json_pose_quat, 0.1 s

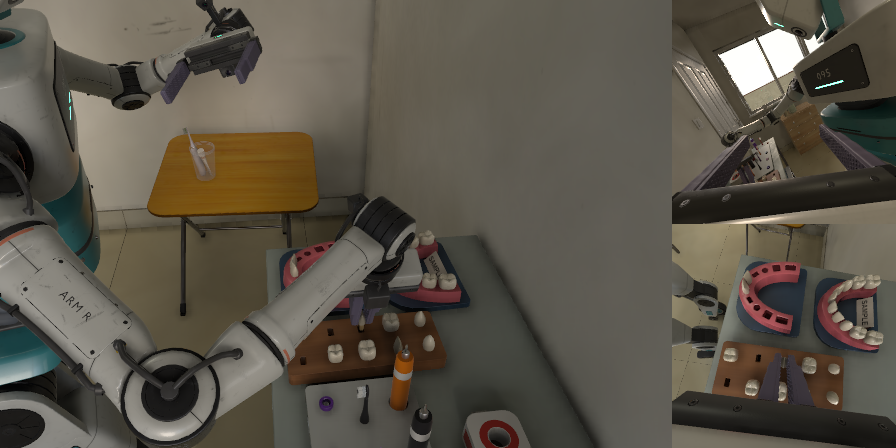R 502 -285 57, 9 33 -94, 97 -24 0, 11. L 355 65 330, -44 -90 -7, -84 44 -31, 128. Base. Camera 223 -821 690, 32 73 -60, 92 -38 2
{"right": {"position": [0.502, -0.285, 0.057], "rotation": [0.106, -0.776, -0.606, -0.138], "gripper": 0.011}, "left": {"position": [0.355, 0.065, 0.330], "rotation": [0.514, 0.283, -0.674, 0.448], "gripper": 0.128}, "base": [0.000, 0.000, 0.000]}

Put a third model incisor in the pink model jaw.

{"right": {"position": [0.499, -0.274, 0.096], "rotation": [0.105, -0.789, -0.589, -0.139], "gripper": 0.000}, "left": {"position": [0.355, 0.066, 0.330]}}
